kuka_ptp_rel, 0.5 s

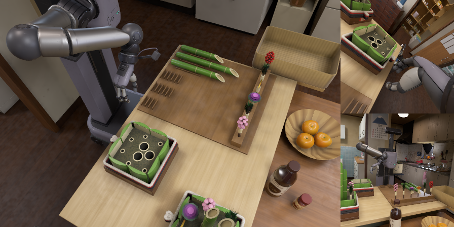R joints 154 65 25 136 83 104 -23, 351 -297 159, 12 -3 -99, -16 -99 1, 36, tips 12 15 104, 20 64 105, 6 64 105, -8 34 55. Torso joints 738. Base. Camera 724 -734 851, -26 50 -83, 92 40 -4

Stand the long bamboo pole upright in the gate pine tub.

PTP_REL {A1 0.40, A2 0.60, A3 -0.43, A4 0.02, A5 -0.42, A6 0.14, A7 -0.40}
GRIP(36.8)
SET_base({forward 35.5, left 111.9, turn_left -2.99})
